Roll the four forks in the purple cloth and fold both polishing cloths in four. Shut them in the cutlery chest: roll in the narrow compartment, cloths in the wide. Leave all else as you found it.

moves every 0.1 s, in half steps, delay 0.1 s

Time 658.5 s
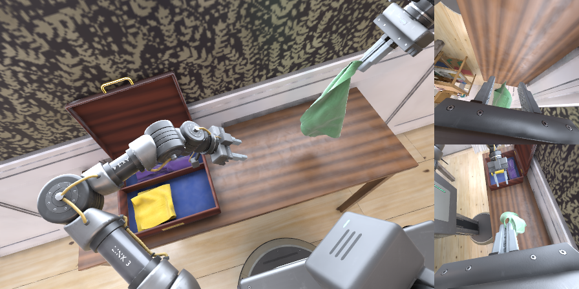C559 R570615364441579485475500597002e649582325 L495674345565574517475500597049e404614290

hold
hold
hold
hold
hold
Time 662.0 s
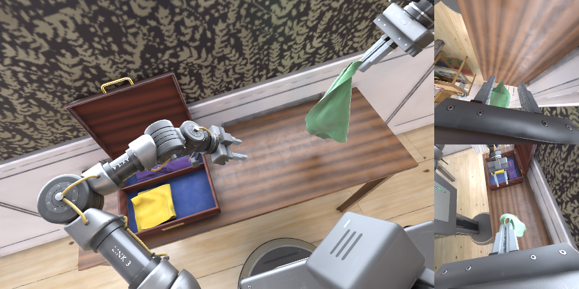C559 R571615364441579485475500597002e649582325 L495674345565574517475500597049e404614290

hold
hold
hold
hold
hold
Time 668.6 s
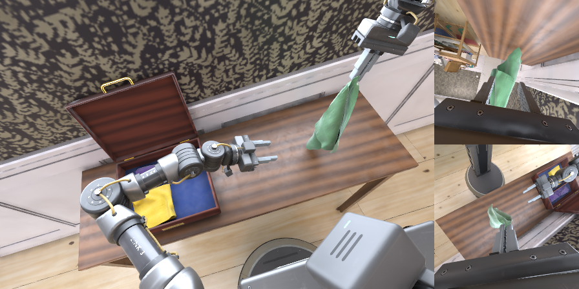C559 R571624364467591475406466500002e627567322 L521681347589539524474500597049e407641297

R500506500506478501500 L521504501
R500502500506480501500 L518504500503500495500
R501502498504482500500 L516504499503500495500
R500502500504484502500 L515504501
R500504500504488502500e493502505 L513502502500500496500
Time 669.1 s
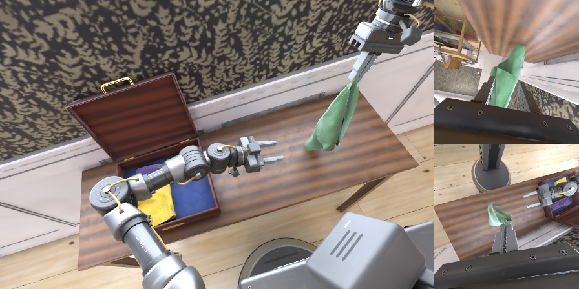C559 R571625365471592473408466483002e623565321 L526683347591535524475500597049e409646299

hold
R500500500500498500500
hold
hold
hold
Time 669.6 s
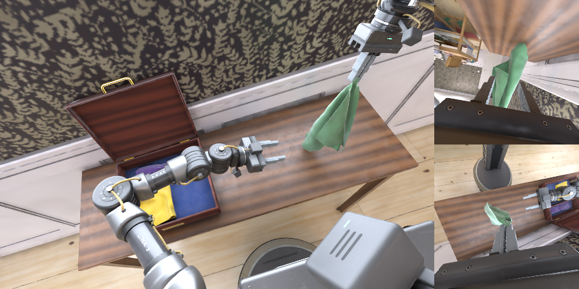C559 R570626365472592473408466480002e622566322 L527683347591534524475500597049e409647300

hold
hold
R501500498
hold
hold
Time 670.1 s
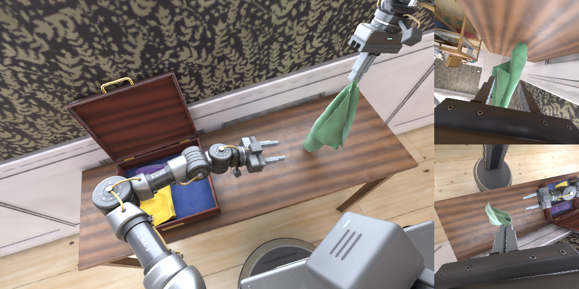C559 R571626364472592473408466480002e622566322 L527683347591534524475500597049e409647300

R500500500
hold
hold
hold
hold
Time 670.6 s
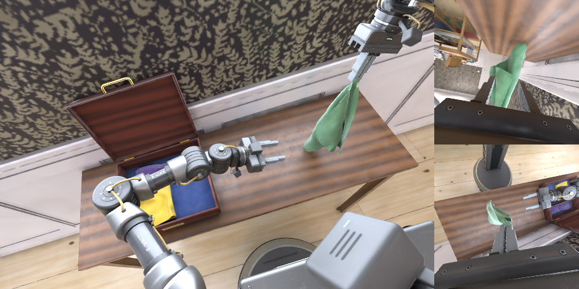C559 R571626365472592473408466480002e622566322 L527683347591534524475500597049e409647300

hold
hold
hold
hold
hold
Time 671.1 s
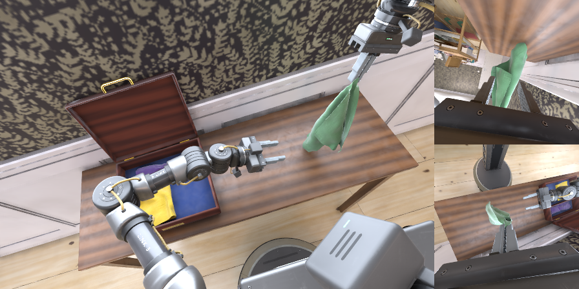C559 R571626365472592473408466480002e622566322 L527683347591534524475500597049e409647300

hold
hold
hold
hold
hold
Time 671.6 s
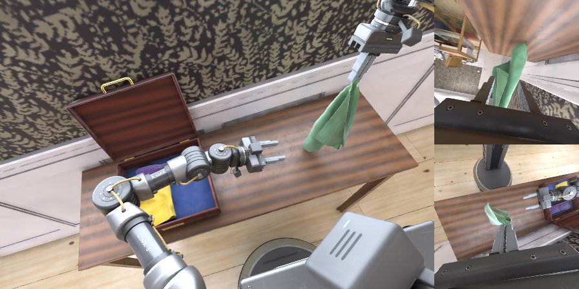C559 R571626365472592473408466480002e622566322 L527683347591534524475500597049e409647300

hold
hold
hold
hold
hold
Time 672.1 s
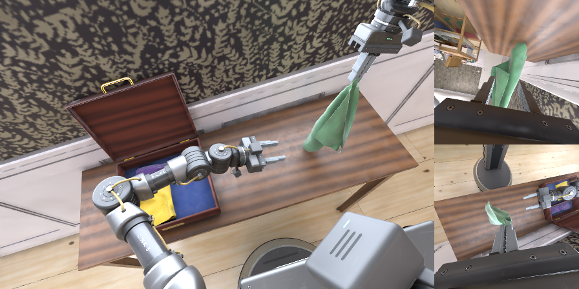C559 R571626365472592473408466480002e622566322 L527683347591534524475500597049e409647300

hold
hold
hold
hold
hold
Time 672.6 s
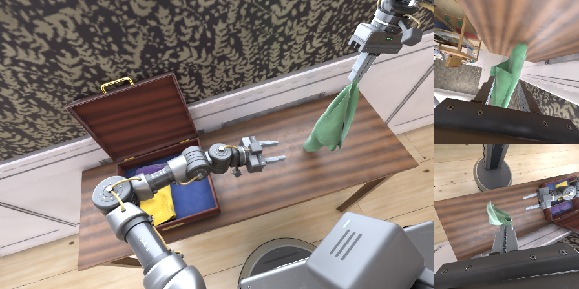C559 R571626365472592473408466480002e622566322 L527683347591534524475500597049e409647300

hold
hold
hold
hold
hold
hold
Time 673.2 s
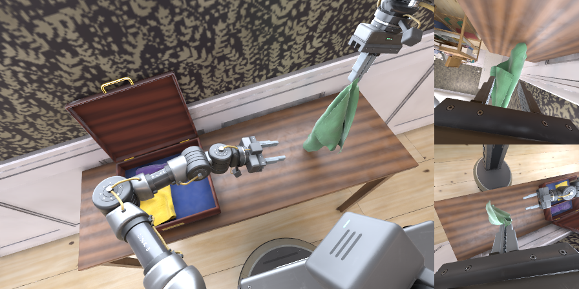C559 R571626365472592473408466480002e622566322 L527683347591534524475500597049e409647300

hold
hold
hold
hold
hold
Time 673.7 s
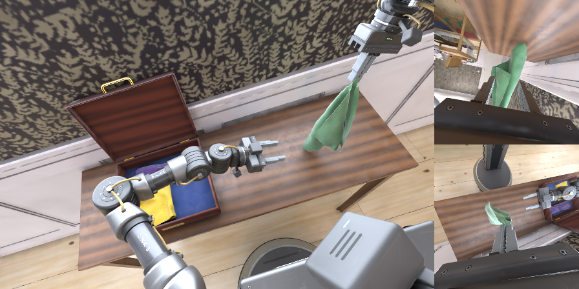C559 R571626365472592473408466480002e622566322 L527683347591534524475500597049e409647300

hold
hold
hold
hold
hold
L502500501500500500497
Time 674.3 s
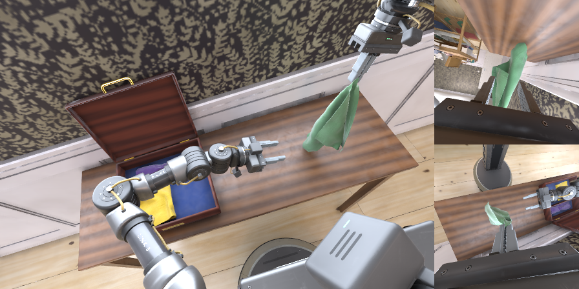C559 R571626365472592473408466480002e622566322 L527683347591534524475500597049e409647300

L514502507
L528504516501500498500
L540506523502500496495
L544506528502500496492
L546506529e541510531
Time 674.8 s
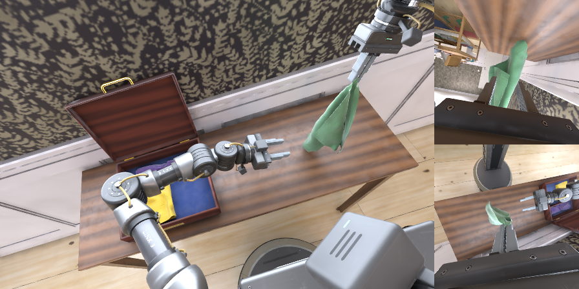C559 R571626365472592473408466480002e622566322 L534684351592532524475500597038e415650305

L544506528501498498500e540508528
L537506524501498498500e535508524
L531506519e527510517
L517502510501500498500e515506510
L507500503501500498497e508498506
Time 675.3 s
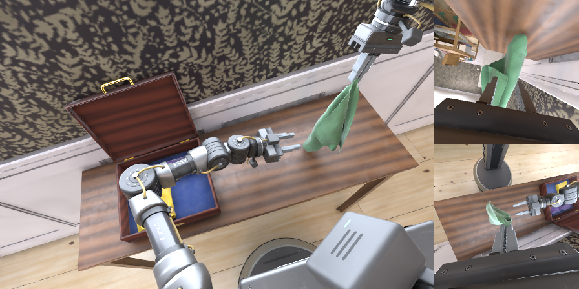C559 R571626365471592473408466480002e623566322 L542685357592531524474500597038e424652310

Le500500500
hold
hold
hold
hold
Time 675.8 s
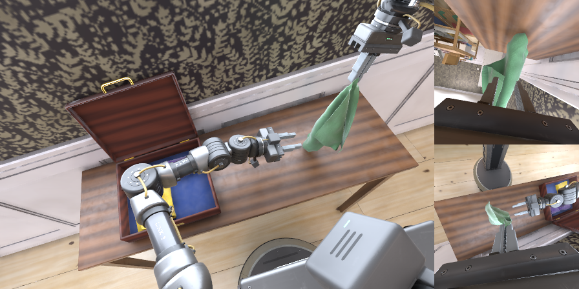C559 R571626365472592473408466480002e623566322 L542685357592530525474500597035e424652310

hold
hold
hold
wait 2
L514498498
L531498495501500498500
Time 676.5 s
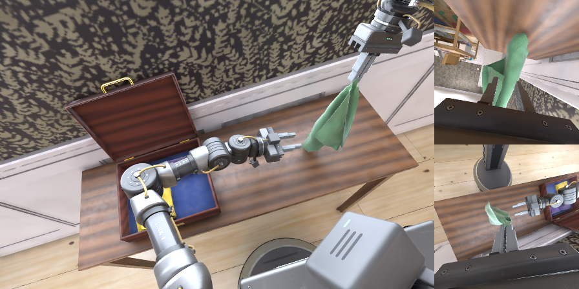C559 R571626365472592473408466480002e623566322 L543685357592530525474500597035e424652311

L545500495502500496500
L549500495
L546500497500500496500
L542498500
L537500502
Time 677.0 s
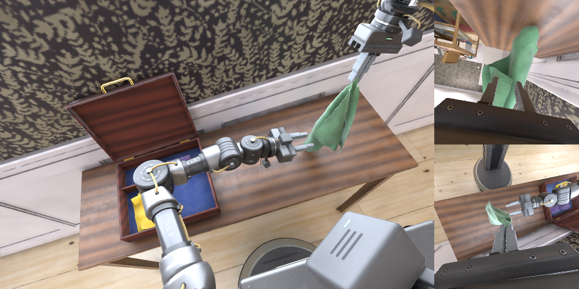C559 R571626365472592473408466480002e623566322 L554685356593527525474500597035e432655315

L533500505501500498500e529502514
L528504507e523500511
L525504508501500498500
L523502507
L522502506
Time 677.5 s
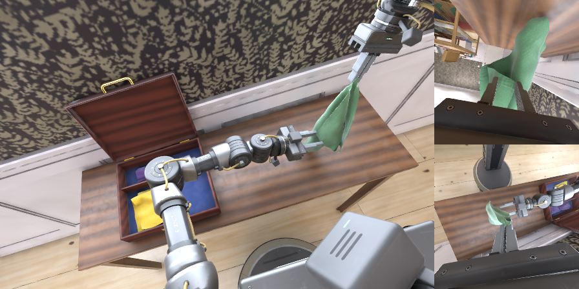C559 R571626365472592473408466480002e622566322 L561686358593526525474500597035e439656318

L520502505
L515502505501500498500
hold
hold
hold
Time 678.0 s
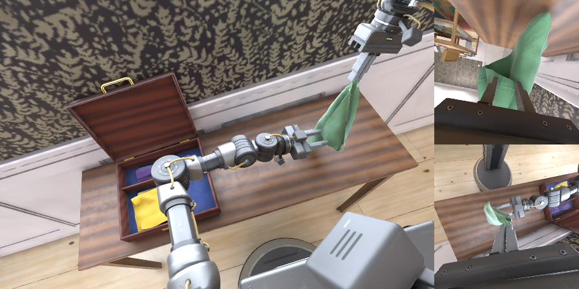C559 R571626365472592473408466480002e622566322 L564686359594525525475500597035e442658318

hold
hold
hold
hold
hold
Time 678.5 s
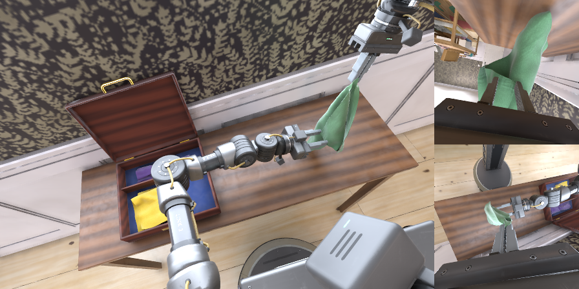C559 R571626365472592473408466480002e622566322 L564686359594525525475500597035e442658318

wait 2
R500496500504498497500 L493498497
R500492500504496495500 L481494493
R498490499507494495500 L470490492
R496488498507494495500 L467490491
R499488497508494493500 L469492492
R501488498508494493500 L469492492
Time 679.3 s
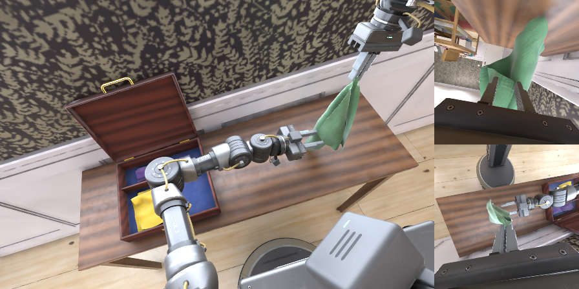C559 R570624365476594477408470475002e618562319 L559685357594525525474500597035e435656316

R500488500508492493500 L470490492
R500488500508492493500 L472490493
R500488500508492493500 L477490493e479484492
R501488498508490493500 L480490495
R501488498509490491500 L483488494
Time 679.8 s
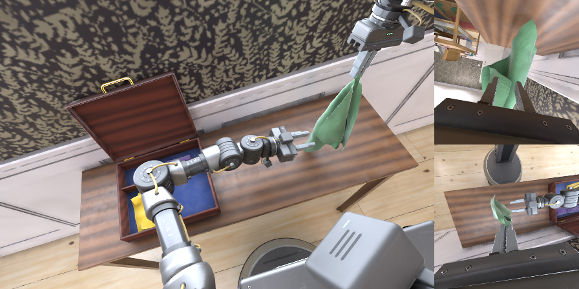C559 R570621364483597482408478467002e612558315 L552682355594525525474500597035e429654313

R502488496509488491500 L482488496
R500488496510488489500 L482488496
R500488496510488489500 L485488495
R502488496509488491500 L487490496
R502490496506490492500 L488490497
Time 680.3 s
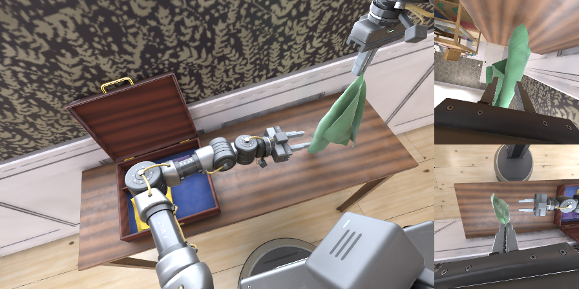C559 R571618364493599489411489457002e606555310 L548679354594525525475500597035e425652311

R501492498506492492500 L490492497
R499494497505492494500 L492492498
R501496498 L494496499
hold
hold
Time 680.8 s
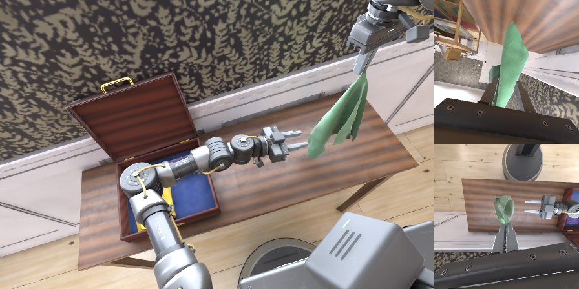C559 R571617363498600492413495451002e603554308 L545678354594525525475500597035e424651311

hold
hold
hold
hold
R498500499
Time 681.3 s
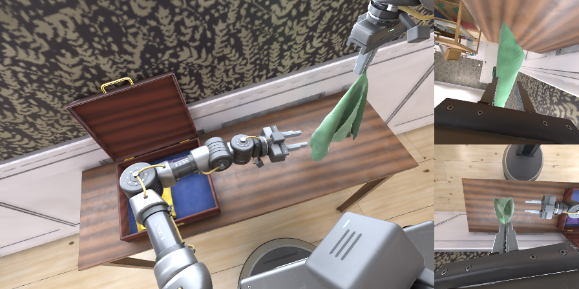C559 R571617363498600492413495451002e603554308 L546678354594525525475500597035e424651311

hold
hold
hold
hold
hold
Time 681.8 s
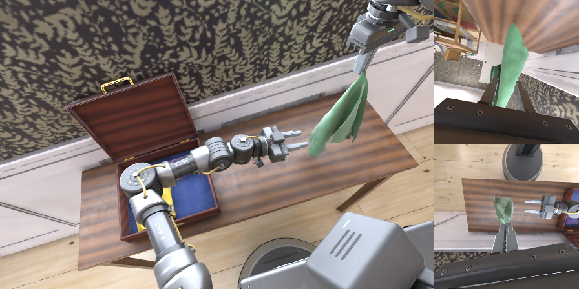C559 R571617363498600492413495451002e603554309 L546678354594525525475500597035e424651311

hold
hold
hold
hold
hold
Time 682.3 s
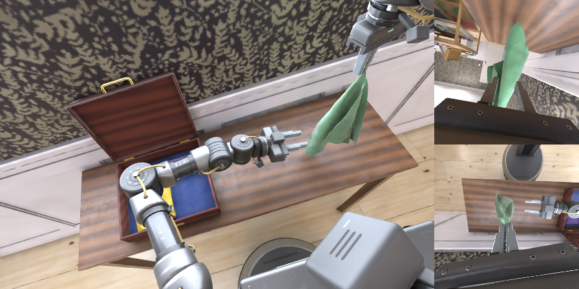C559 R571617363498600492413495451002e603554309 L546678354594525525475500597035e424651311

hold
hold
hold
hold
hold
